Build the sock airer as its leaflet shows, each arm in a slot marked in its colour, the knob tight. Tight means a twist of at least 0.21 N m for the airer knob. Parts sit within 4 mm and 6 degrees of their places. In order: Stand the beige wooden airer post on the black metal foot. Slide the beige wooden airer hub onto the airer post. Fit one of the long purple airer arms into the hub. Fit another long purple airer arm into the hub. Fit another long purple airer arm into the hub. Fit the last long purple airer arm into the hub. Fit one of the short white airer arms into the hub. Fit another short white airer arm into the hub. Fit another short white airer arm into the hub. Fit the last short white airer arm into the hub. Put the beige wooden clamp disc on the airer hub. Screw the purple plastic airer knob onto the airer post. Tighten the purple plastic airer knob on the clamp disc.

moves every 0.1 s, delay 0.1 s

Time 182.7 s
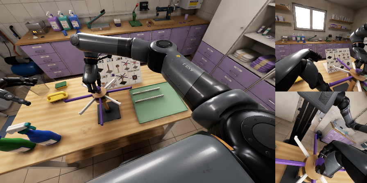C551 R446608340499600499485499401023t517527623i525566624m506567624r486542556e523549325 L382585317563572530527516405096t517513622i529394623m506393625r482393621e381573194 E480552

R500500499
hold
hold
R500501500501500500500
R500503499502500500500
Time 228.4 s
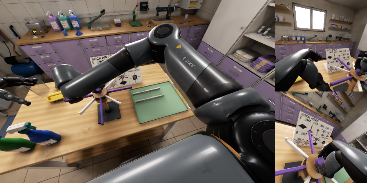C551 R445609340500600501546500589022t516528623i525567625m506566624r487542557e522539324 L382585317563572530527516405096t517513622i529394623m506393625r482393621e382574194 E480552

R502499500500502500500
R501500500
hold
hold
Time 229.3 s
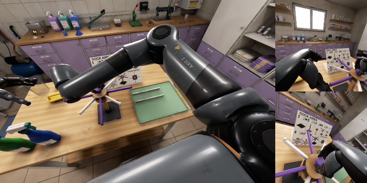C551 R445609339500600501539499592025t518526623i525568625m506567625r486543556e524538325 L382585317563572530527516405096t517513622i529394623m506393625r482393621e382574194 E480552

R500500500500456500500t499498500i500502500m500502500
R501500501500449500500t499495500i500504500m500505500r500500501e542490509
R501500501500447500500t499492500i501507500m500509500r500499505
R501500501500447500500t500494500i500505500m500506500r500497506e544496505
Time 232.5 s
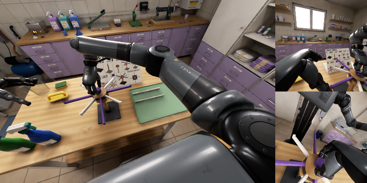C551 R445610340500600500485500401031t517523623i526570625m506570625r487540567e521553325 L382585317563572530527516405096t517513622i529394623m506393625r482393621e381574194 E480552

R500500500500502500500t500504500i499494500m500495500
R500500500500504500500t500499500i500498500m500495500
R501500500500508500500t500501500i500497499m500499500
R500500500500513500500t501516496i499491497m500494497r500500498e516497505
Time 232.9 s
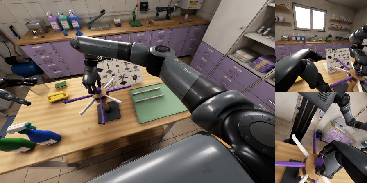C551 R445610340500600500481500402027t516522624i525566625m506566625r487540567e524553326 L382585317563572530527516405096t517513622i529394623m506393625r482393621e382574194 E480552

R501500501500524500500t503530491i499486496m500489495r500500497
R501500501500534500500t505536486i499482494m500485493
R501499501500544501500t506534487r500500497e549493511
R501499501500549501500t506534487i498481493m500484493r500500497
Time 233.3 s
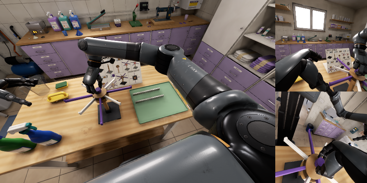C551 R445611340501600501444501417023t515526623i525565625m506565624r487541564e539552330 L382586317563572530527516405096t517513622i529394623m506393625r482393621e382575194 E480552

R501499500500549501500
R500500500500547501500r500500497e531467500
R500500499500542501500
R500500499500537500500
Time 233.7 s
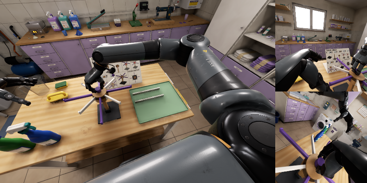C551 R445610340501600501404501473022t515526623i525565625m506565624r487541561e552540330 L382585317563572530527516405096t517513622i529394623m506393625r482393621e381574194 E480552

R500501499500534500500t507534487r500501497e508487498
R500501499500536501500e512513501
R501500500500540501500e511531503
R502500501500543501500
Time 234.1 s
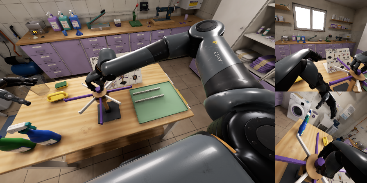C551 R445610340501600500403501526022t515526623i525565625m506565624r487541558e556542330 L382585317563572530527516405096t517513622i529394623m506393625r482393621e382574195 E480552

R501500501500548500500t508534487r500501499
R499500499500552500500e473511501
R498500498500553500500
R499500499501551500500
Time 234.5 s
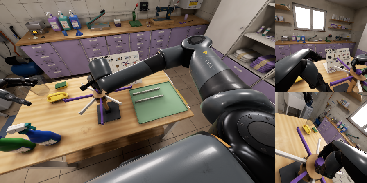C551 R445610340500600500444500583022t516526623i525565625m506565624r486542557e547549331 L382585317563572530527516405096t517513622i529394623m506393625r482393621e381574194 E480552

R500500500500544500500e464503496
R501500499500533500500e469495497
R502500499500518499500
hold
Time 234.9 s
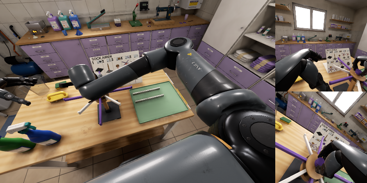C551 R445610339500600500497500600022t516526623i525565625m506565624r486542556e535548329 L382585317563572530527516405096t517513622i529394623m506393625r482393621e382574194 E480552

hold
hold
hold
R500500500500499500500t505523493i499487496m500489496
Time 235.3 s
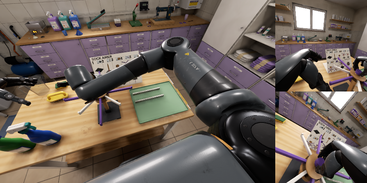C551 R445610339500600500499500600022t516526623i525565625m506565624r486542556e535548329 L382585317563572530527516405096t517513622i529394623m506393625r482393621e381574194 E480552

R500500500500497500500t501506499i500497499m500497499
R501500500500492500500t500499500i500501500m500501500
R501500500500485500500t500499500i500501500m500501500
R500500501500473500500t500499500i500502500m500502500
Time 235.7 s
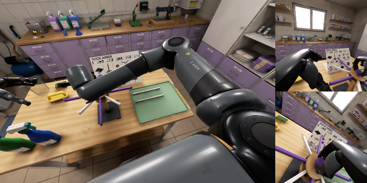C551 R445610340500600500490500599026t516524624i525567625m506566625r486542556e538548330 L382585317563572530527516405096t517513622i529394623m506393625r482393621e382574194 E480552

R500500501500462500500t500498500i500502500m500502500e533493504
R501500501500456500500t500495500i501506500m500507500r500499502
R501500501500454500500t500494500i501508500m500508500r500499505e532491500
R500500501500454500500t500496500i501506500r500499505
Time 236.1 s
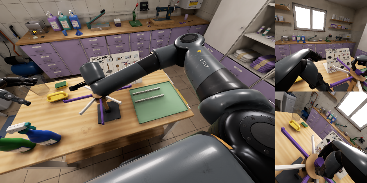C551 R445610340501600500438501579034t516521624i526571625m506570625r487542557e551545330 L382585317563572530527516405096t517513622i529394623m506393625r482393621e381574194 E480552

R499498501500455501500r500499506
R499499501500458501500r500499505
R499500501500461500500r500499505e500479498
R499499501500463500500t501500500
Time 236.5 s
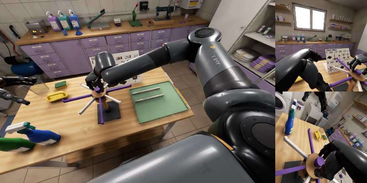C551 R445610340501600501403501526041t516518624i526576625m506575625r487540565e555539330 L382584317563572530527516405096t517513622i529394623m506393625r482393621e381573194 E480552

R499498501500465500500
R499499499499475500500
R500499500499488501500
R501500500
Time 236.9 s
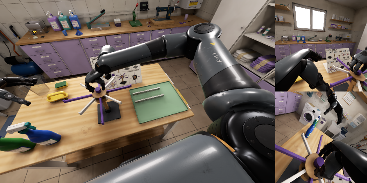C551 R445610340500600500401500484041t517518624i526576625m506575625r487540567e553540330 L382585317563572530527516405096t517513622i529394623m506393625r482393621e382574194 E480552

hold
hold
hold
Rt500501500i500498500m500499500
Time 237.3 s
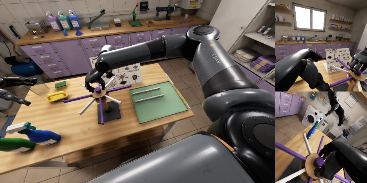C551 R445610340500600500401500483041t517518624i526576625m506575625r487540567e553540330 L382584317563572530527516405096t517513622i529394623m506393625r482393621e381574194 E480552

R500500499t500505500i499494500m500495500
R501499498
Rt500505500i499494500m500495500
R501499499t500504500i499494500m500495500
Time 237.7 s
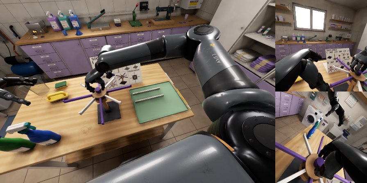C551 R445609340500600500401500483033t517522624i526570625m506571625r487540567e554540330 L382585317563572530527516405096t517513622i529394623m506393625r482393621e381574194 E480552

Rt500504500i499494500m500495500
R500500500500501500500t500504500i499493500m500495500
Rt500499500i500499499m500495500
Rt500507499i500495499m500497499
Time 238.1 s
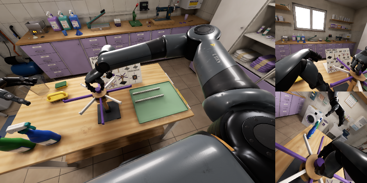C551 R445609340500600500401500484026t517523624i525566626m506566625r487540567e554540330 L382585317563572530527516405096t517513622i529394623m506393625r482393621e381574194 E480552

Rt502521494i499489496m500492496r500500498
Rt503533489i499483495m500488494r500500497
R500500500500502500500t503526492i499486496m500490496
R500500500500504500500t502526492i499485495m500490496r500500497
R501500500500509499500t503525492r500500497
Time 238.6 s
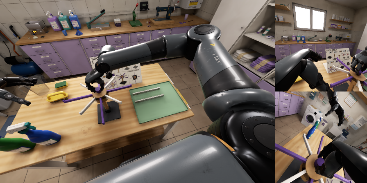C551 R445609340500600500401500487023t516525623i525565625m506565624r487540564e554539330 L382585317563572530527516405096t517513622i529394623m506393625r482393621e381574194 E480552

R501500500500515499500m500489496
R501501500500523500500r500500497e505494499
R501501499500530501500t505526492i499486496e509513501
R501500499500533501500t506527491m500488495r500500497e508531502
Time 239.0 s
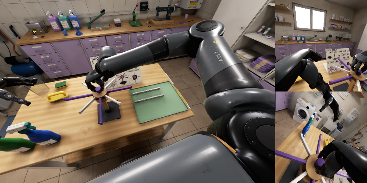C551 R445610340501600500402500518023t514525623i525564625m506565624r487540560e556539330 L382585317563572530527516405096t517513622i529394623m506393625r482393621e382574195 E480552

R501500501500529501500t508531489i499484495m500486494r500501497e505532502
R500500502500523500500t509534487i499482493m500485493
R500500501500518500500t509535486i498481493m500484493
R501500500500515500500r500501499
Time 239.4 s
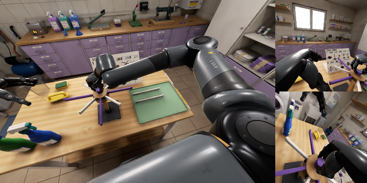C551 R445611340500600500413500549022t514526623i525564625m506565624r487541557e556549330 L382586317563572530527516405096t517513622i529394623m506393625r482393621e381574194 E480552

R501500500500509500500t510535486r500502499
R501500500
hold
hold
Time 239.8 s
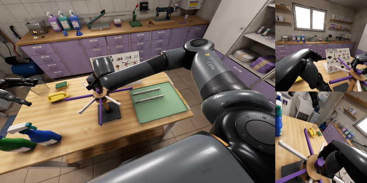C551 R445611340500600500418499557022t513526623i525564625m506565624r486543556e556550330 L382586317563572530527516405096t517513622i529394623m506393625r482393621e382574194 E480552

R501500500500517499500
R500500499500531499500
R500500498500527500500t512535486
R500500498500515500500
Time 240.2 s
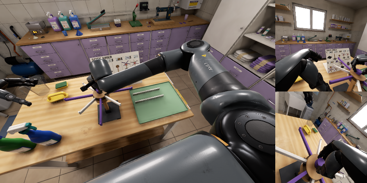C551 R445611339500600501436500577022t513526623i525564625m506565624r486543556e551553330 L382586317563572530527516405096t517513622i529394623m506393625r482393621e382574194 E480552

R501500499500506500500
hold
hold
hold
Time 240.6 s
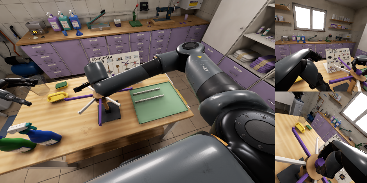C551 R445611339500600501442499582022t513526623i525564625m506565624r486543556e550553330 L382586317563572530527516405096t517513622i529394623m506393625r482393621e382574194 E480552

R500500499500511500500t514535486
R500500500500519500500
R500500500500518500500e485500500
R500500499500512500500
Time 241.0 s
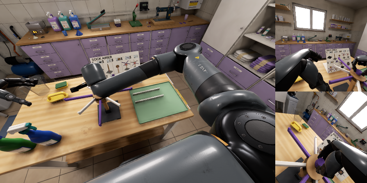C551 R445610339500600501456499590022t514526623i525564625m506565624r486543556e546553330 L382586317563572530527516405096t517513622i529394623m506393625r482393621e381575194 E480552

hold
hold
hold
Rt514535485m500483492
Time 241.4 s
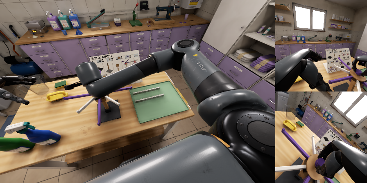C551 R445608339500600501461499592022t514526623i525563625m506565624r486543556e545551330 L382583317563572530527516405096t517513622i529394623m506393625r482393621e381573194 E480552

R501500499500503499500
R501500499499506500500
R501500499499510500500
R501500499500511500500
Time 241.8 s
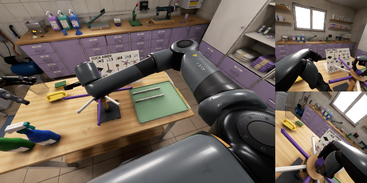C551 R445608339500600500466500594022t516526623i525564625m506566624r486543556e543551330 L382583317563572530527516405096t517513622i529394623m506393625r482393621e381573194 E480552

R501500499500510500500
hold
hold
Rt505532487i499484494m500482492
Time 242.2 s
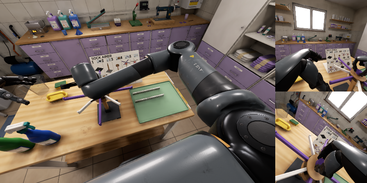C551 R445608339500600501475499597019t522528623i525561624m506566624r486543556e541552330 L382583317563572530527516405096t517513622i529394623m506393625r482393621e381573194 E480552

hold
Rt503524492i499488496m500486495
Rt501509498i500496499m500495499
R501500499500502500500t501500500i500501500m500501500
Rt501499500i500501500m500501500
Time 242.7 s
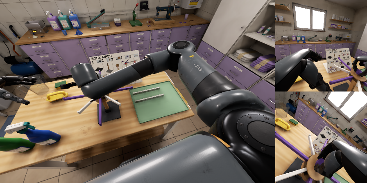C551 R445608339500600501476499597022t521526623i525562625m506567625r486543556e541552330 L382583317563572530527516405096t517513622i529394623m506393625r482393621e381573194 E480552

R501500500t501499500i500502500m500502500
Rt501498500i500502500m500502500
Rt500495500i501508500m500505500r500499502
Rt497492500i501513500m500509500r500499505
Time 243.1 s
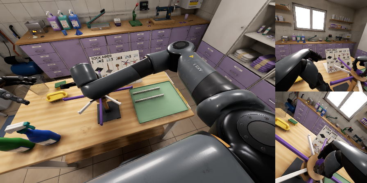C551 R445608339500600501477499597028t523524623i525566625m506570625r486543557e541552330 L382583317563572530527516405096t517513622i529394623m506393625r482393621e381573194 E480552

Rt496494500i501510500m500506500r500499505
Rt496497500m500503500r500499505
Rt497499500r500499505
Rt498500500r500499505
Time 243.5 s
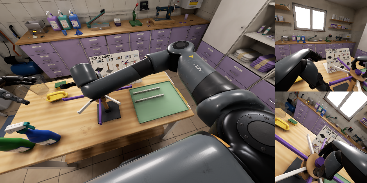C551 R445608339500600501477499597041t518518623i526576625m506576625r487541564e541552330 L382583317563572530527516405096t517513622i529394623m506393625r482393621e381573194 E480552

hold
hold
hold
R500492500t500495500i500504500m500504500
R500482500t500490500i501510500m500510500
